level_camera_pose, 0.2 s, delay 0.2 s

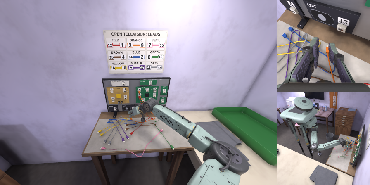R -54 491 587, -51 70 51, 82 20 54, 22. Base. Head -3 27. Camera 566, 0 45 89, 100 0 0
R487623397449570551582520554022 B500500500 E500500

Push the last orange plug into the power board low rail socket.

R487624398447567552580521556022
